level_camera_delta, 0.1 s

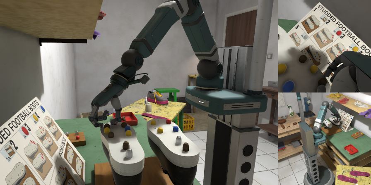R -99 226 594, 6 99 -9, -85 0 -53, 13, tips 17 27 106, 18 66 108, 7 43 74. Base. Camera 409, 0 19 98, 100 -1 0

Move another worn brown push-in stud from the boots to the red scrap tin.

R500508500500500500500t500500500i500500500m500501499 B500500500
